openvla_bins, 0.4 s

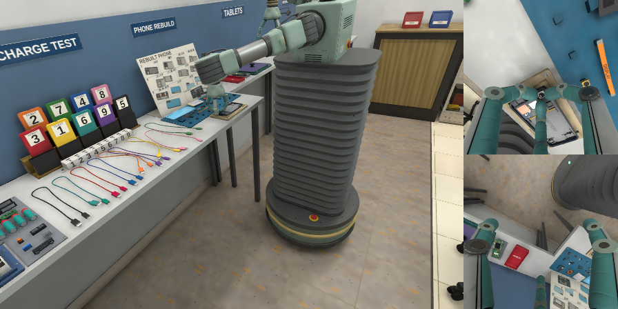R 233 -679 1445, 8 84 54, -54 49 -68, 142, tips 0 -82 147, 71 41 147, -71 41 147. L -69 -207 1245, 8 84 54, -83 -24 50, 13, tips 0 15 132, 12 -7 132, -13 -7 133. Base. Camera 1310, -8 -84 -54

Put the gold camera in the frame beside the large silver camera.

128 128 128 128 128 128 255 128 128 128 128 128 128 128 128 128 128 124 125 128 128 128 30 128 128 128 128 128 128 128 128 128 128 128 128
